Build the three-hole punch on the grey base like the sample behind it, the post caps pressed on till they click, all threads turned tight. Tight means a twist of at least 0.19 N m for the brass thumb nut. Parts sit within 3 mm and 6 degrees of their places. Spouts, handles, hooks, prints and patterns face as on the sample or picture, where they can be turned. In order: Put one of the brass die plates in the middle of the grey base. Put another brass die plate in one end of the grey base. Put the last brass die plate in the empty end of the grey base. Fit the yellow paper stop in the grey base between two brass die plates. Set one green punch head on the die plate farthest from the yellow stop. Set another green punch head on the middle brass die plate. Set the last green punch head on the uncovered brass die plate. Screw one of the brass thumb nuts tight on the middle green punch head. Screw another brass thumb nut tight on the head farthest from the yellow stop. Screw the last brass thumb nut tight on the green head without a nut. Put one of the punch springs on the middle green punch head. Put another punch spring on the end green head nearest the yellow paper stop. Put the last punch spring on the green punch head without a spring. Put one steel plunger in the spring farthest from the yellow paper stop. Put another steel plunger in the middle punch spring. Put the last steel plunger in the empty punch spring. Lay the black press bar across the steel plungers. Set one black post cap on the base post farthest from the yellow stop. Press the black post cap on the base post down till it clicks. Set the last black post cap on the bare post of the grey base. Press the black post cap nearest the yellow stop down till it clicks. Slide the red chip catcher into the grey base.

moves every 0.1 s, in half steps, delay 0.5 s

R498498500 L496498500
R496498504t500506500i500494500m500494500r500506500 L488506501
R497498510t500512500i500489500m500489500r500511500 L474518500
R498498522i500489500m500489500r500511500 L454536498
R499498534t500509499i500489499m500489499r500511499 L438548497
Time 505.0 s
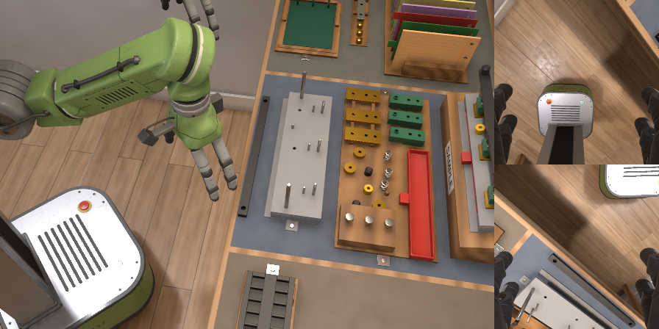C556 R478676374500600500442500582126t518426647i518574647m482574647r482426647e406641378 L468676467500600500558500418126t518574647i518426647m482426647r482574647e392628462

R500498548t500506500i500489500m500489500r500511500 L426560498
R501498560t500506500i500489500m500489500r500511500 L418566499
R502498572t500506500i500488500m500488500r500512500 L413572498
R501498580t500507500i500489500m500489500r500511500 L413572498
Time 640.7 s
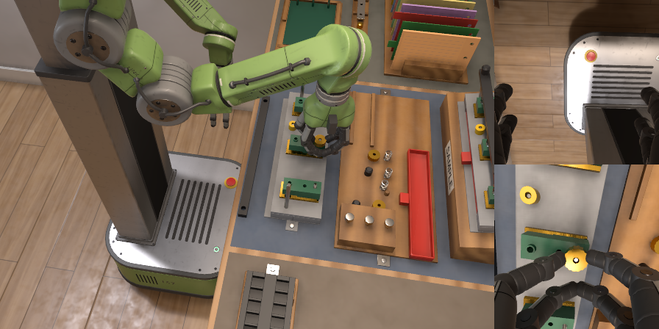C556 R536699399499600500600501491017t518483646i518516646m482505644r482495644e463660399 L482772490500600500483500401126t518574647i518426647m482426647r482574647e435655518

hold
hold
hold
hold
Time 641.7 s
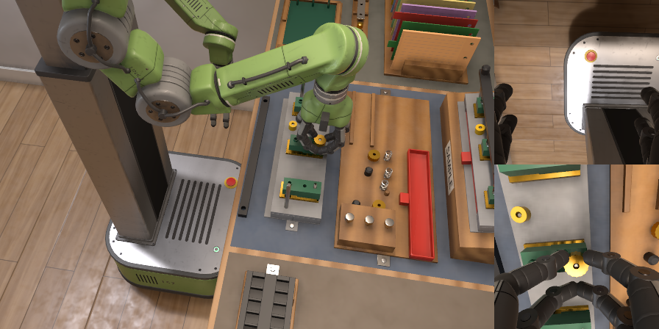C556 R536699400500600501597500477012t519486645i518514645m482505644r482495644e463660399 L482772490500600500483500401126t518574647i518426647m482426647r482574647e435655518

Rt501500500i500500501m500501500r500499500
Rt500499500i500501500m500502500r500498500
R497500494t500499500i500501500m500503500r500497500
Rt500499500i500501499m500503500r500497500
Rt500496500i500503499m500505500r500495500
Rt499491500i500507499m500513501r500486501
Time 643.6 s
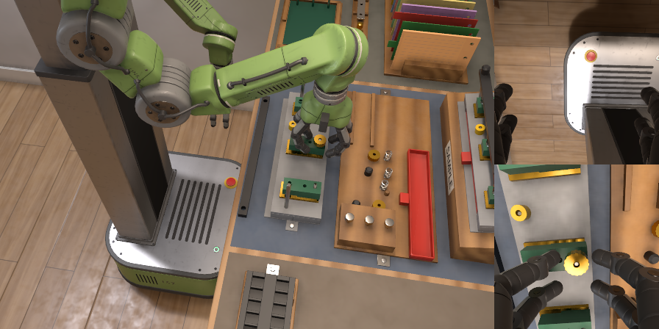C556 R536699400500600501597500478032t518476647i518524647m482523647r482476646e463660399 L482772490500600500483500401126t518574647i518426647m482426647r482574647e435655518

R518492504500420500500
R518496504500418500500
R518498502500418498500
R516500503500418498500
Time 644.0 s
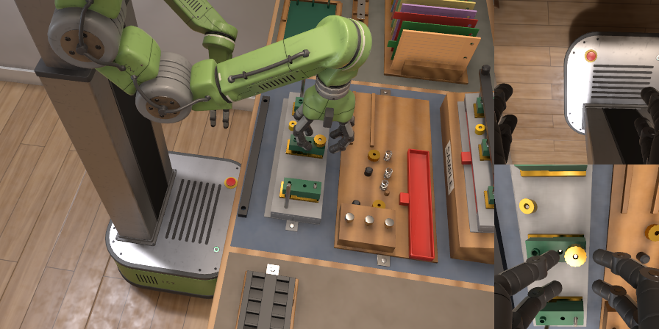C556 R537694399499600501600501498033t518475647i518525647m482524647r482476647e464655399 L482772490500600500483500401126t518574647i518426647m482426647r482574647e435655518

R516500505500418500500
R518500504500418500500
R518502504500418500500
R516504505500418500500
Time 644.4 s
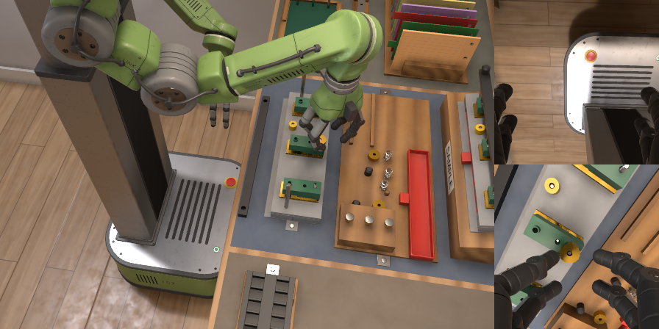C556 R541693400499600500585500553034t518475647i518525647m482524647r482476647e467652399 L482772490500600500483500401126t518574647i518426647m482426647r482574647e435655518

R516504505500416500500
R518502502500418500500
R518504502500418500500
R516504505500418498500
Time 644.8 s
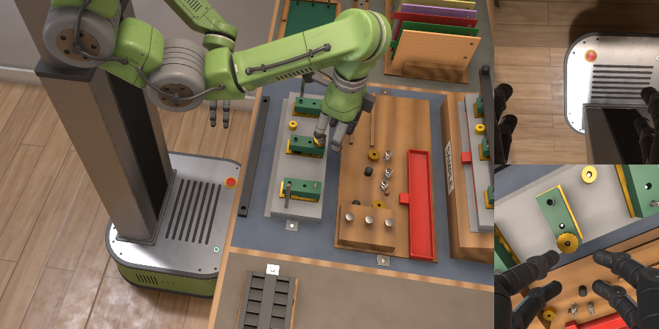C556 R545694401499600500541500591034t518475647i518525647m482524647r482476647e470649399 L482772490500600500483500401126t518574647i518426647m482426647r482574647e435655518

R516506505502418498500e510484501 Le500502500
R516506505502418500500
R516506503500418500500
R516506505500416498500
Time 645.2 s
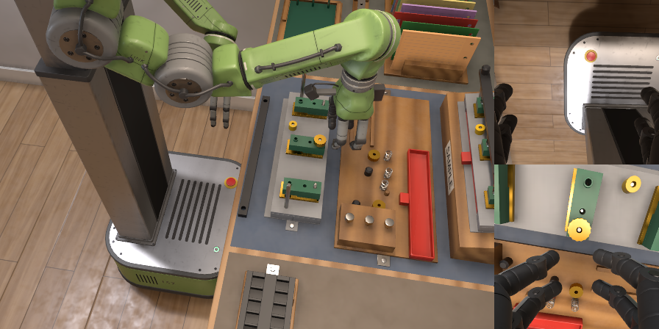C556 R548695402499600499482501598034t518475647i518525647m482524647r482476647e474647400 L482772490500600500483500401126t518574647i518426647m482426647r482574647e435655518

R516506505500418498500
R516508505500418500500
R516508503500418500500
R518510504500418500500
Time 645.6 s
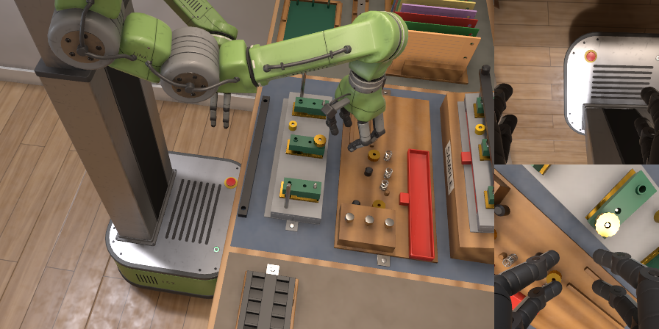C556 R552696403499600500430500572034t518475647i518525647m482524647r482476647e476644400 L482772490500600500483500401126t518574647i518426647m482426647r482574647e435655518

R518510504500418498500
R516510505500418498500
R516510503500418498500
R516514503500420500500
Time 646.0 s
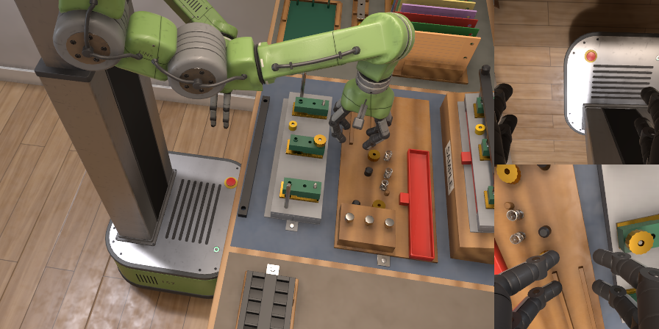C556 R556698404499600500402499520034t518475647i518525647m482524647r482476647e480642400 L482772490500600500483500401126t518574647i518426647m482426647r482574647e435655518

R516518503500422500500
R512518503500438500500
R508518501502456500500
R502516500502476498500
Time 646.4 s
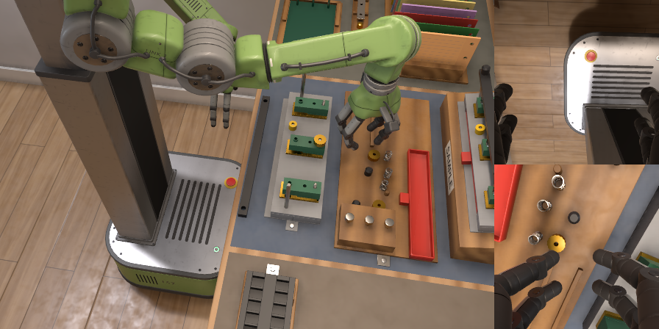C556 R560700405500600499407500462034t518475647i518525647m482524647r482476647e483641401 L482772490500600500483500401126t518574647i518426647m482426647r482574647e435655518

R500512500
R498506500
R498502500500500500500
hold
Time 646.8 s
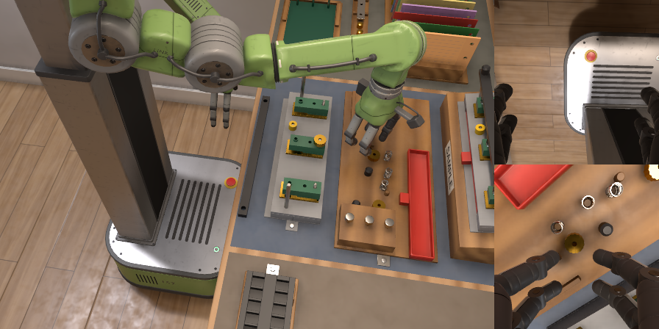C556 R563704406500600500433500425034t518475647i518525647m482524647r482476647e486640401 L482772490500600500483500401126t518574647i518426647m482426647r482574647e435655518

hold
R500508496
R501518492498502500500
R501522494
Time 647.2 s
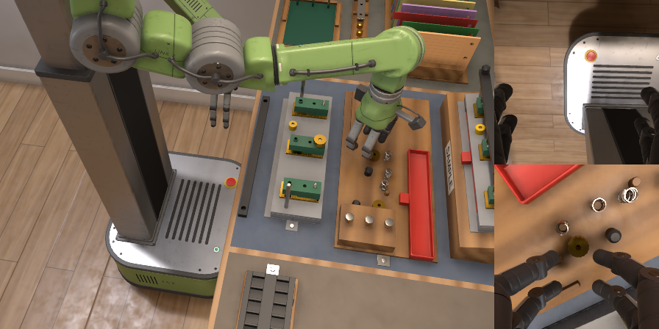C556 R563706406500600500436500423034t518475647i518525647m482524647r482476647e486641401 L482772490500600500483500401126t518574647i518426647m482426647r482574647e435655518

R500518498
R498516500
R498514500
hold
hold
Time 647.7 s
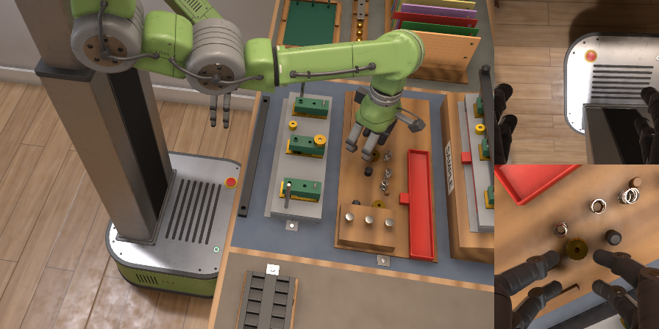C556 R563709405500600499436500423034t518475647i518525647m482524647r482476647e486642401 L482772490500600500483500401126t518574647i518426647m482426647r482574647e435655518

hold
Rt500505500i500495500m500495500r500505500
hold
Rt500505500i500495500m500495500
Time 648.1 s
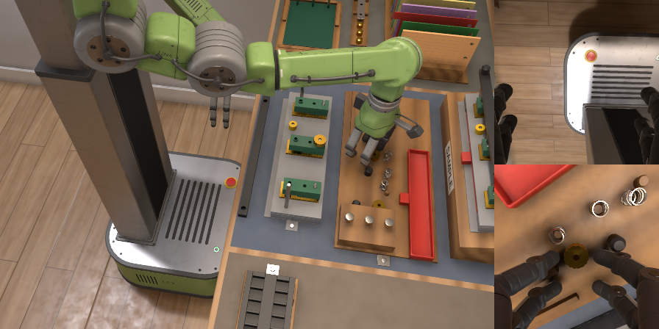C556 R563712405500600499436499423034t518475647i518525647m482524647r482476647e486643401 L482772490500600500483500401126t518574647i518426647m482426647r482574647e435655518

Rt500505500i500494500m500495500r500505500
Rt500505500i500495500m500495500r500505500
Rt500500499i500499500m500495500r500505500
Rt500499500m500495500r500505500
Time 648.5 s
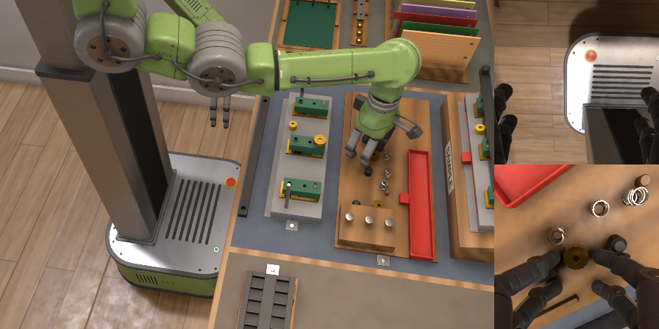C556 R563712405500600499436500423027t518479647i518522647m482522647r482478647e486643401 L482772490500600500483500401126t518574647i518426647m482426647r482574647e435655518

Rm500495500r500505500
Rm500495500r500505500
Rt500505498i500491497m500494497r500506497
Rt500513495i500480492m500485492r500515492
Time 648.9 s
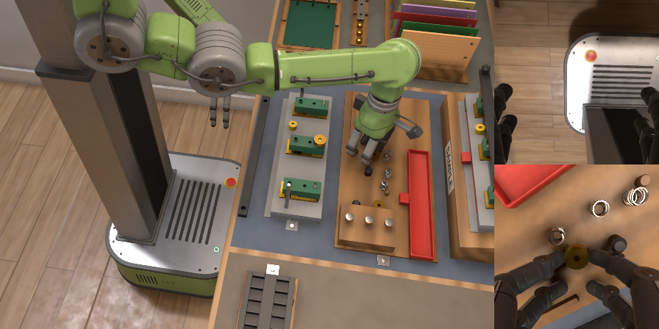C556 R563712405500600499436500423022t518481647i518519647m482516647r482484647e486643401 L482772490500600500483500401126t518574647i518426647m482426647r482574647e435655518

Rt500520491i500471486m500477486r500523486
R500492498t500521491i500471486m500479488r500521488
R498478498
R487464491500506500500r500519490
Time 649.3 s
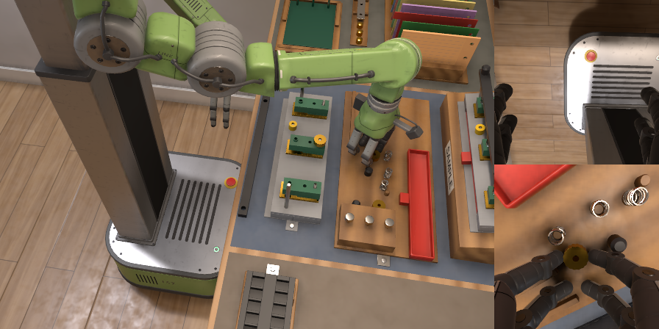C556 R563712405500600499436500423022t518480647i518519647m482510646r482489646e486643401 L482772490500600500483500401126t518574647i518426647m482426647r482574647e435655518

R468456479500516500500
R449454464500526502500
R429452450502536502500
R419456441500542500500
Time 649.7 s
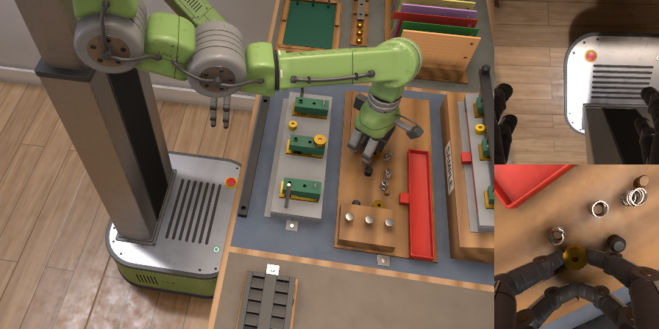C556 R563710404500600499436500423018t518482646i518516646m482505643r482495642e486642401 L482772490500600500483500401126t518574647i518426647m482426647r482574647e435655518

R412460437500546500500
R416468439500544502500
R423476443500542504500
R436486453500534502500
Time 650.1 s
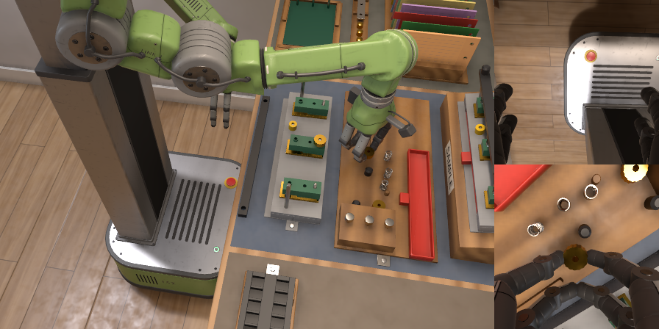C556 R554701398500600500424500435018t518482646i518516646m482505643r482495643e477641399 L482772490500600500483500401126t518574647i518426647m482426647r482574647e435655518

R453498466500524502500
R472506480498514502500
R487508491
R498508498500502502500
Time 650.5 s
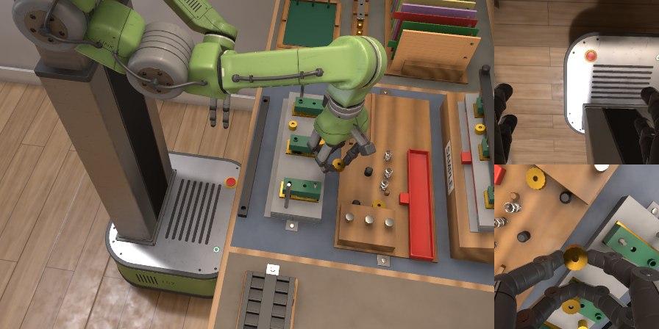C556 R537694385501600500408501462018t518482646i518516646m482505643r482495643e462640398 L482772490500600500483500401126t518574647i518426647m482426647r482574647e435655518

R500504500
hold
hold
R498500500
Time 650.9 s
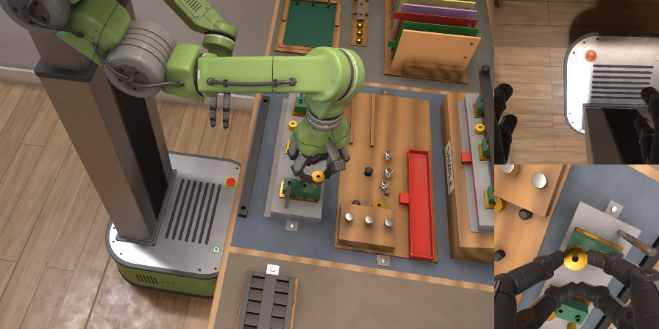C556 R531694380500600500404500473018t518482646i518516646m482505643r482495643e456640399 L482772490500600500483500401126t518574647i518426647m482426647r482574647e435655518

R498502500
R498504500
R498506500
R500508500
R500508500
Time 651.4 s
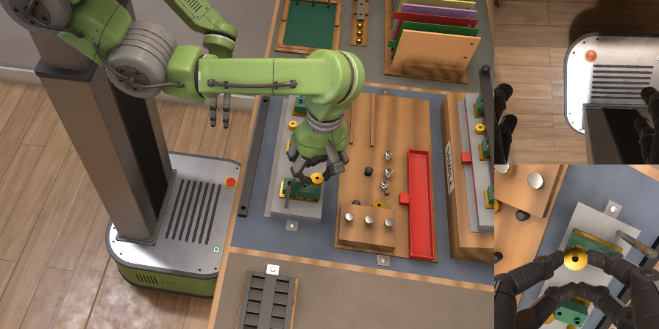C556 R531695380500600501404500473018t518482646i518516646m482505643r482495643e457640399 L482772490500600500483500401126t518574647i518426647m482426647r482574647e435655518

R500508500
R500508500
R500508500
R498508500
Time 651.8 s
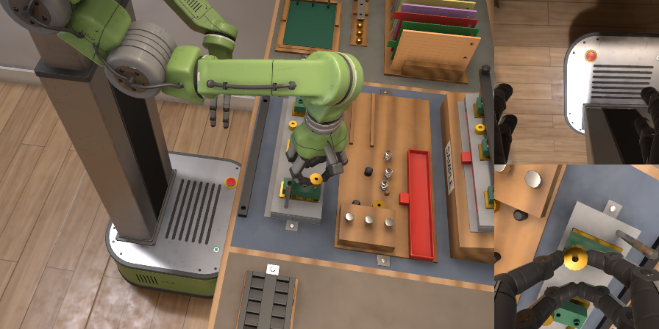C556 R530696380500600501404500473018t518482646i518516646m482505643r482495643e456640399 L482772490500600500483500401126t518574647i518426647m482426647r482574647e435655518

R498506500
hold
hold
hold
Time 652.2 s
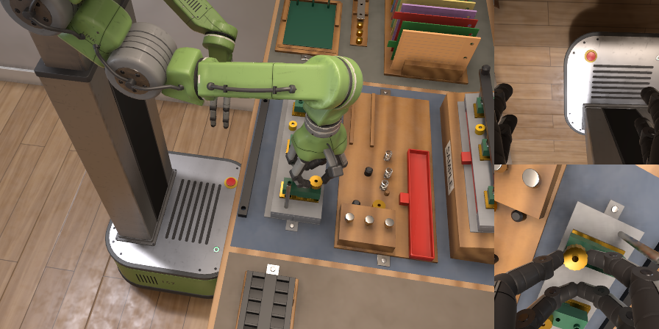C556 R530698380500600501404500473018t518482646i518516646m482505643r482495643e456641399 L482772490500600500483500401126t518574647i518426647m482426647r482574647e435655518

R504500500498526500500
R510500501498556500500
R514500499498584500500
R516500497500602500500
R515500493500610500500
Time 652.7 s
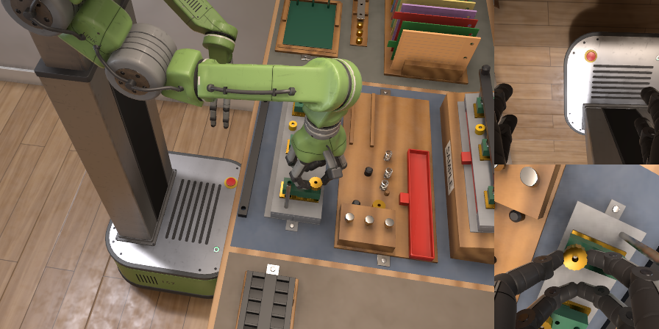C556 R530699380500600501404500473018t518482646i518516646m482505643r482495643e456641399 L482772490500600500483500401126t518574647i518426647m482426647r482574647e435655518

R515500491500612500500
R513500487500612500500
R511500485500612500500e514508495
R507500483500612500500
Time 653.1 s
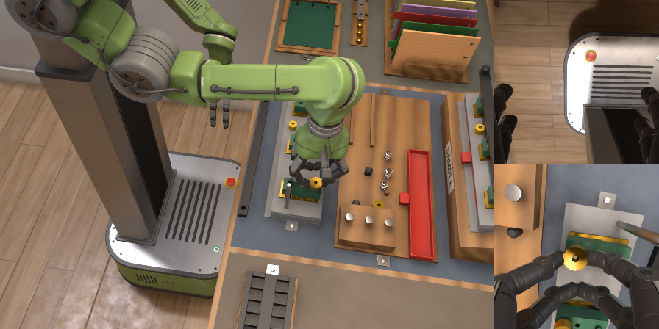C556 R532699380500600500401500517018t518482646i518516646m482505643r482495643e459644398 L482772490500600500483500401126t518574647i518426647m482426647r482574647e435655518

R502500482500612500500
R498500482500612500500
R496500482500612500500
R492500483500612500500
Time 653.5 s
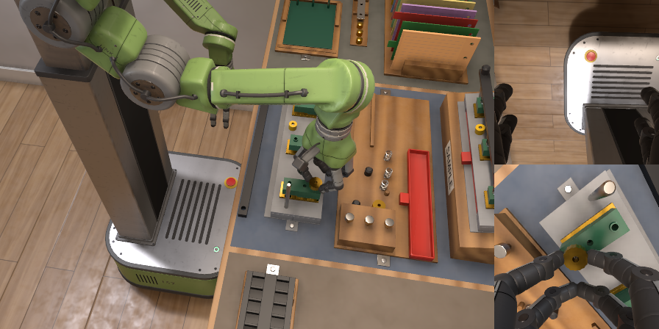C556 R536699379500600500444500583018t518482646i518517646m482505643r482495643e462647397 L482772490500600500483500401126t518574647i518426647m482426647r482574647e435655518

R489500485500606500500t500515494i500478491m500485493r500515493
R491500491500578500500t500505499i500492498m500495498r500505498
R494500495500546502500t500499500i500501500m500501500r500499500
R496500498500520502500t500499500
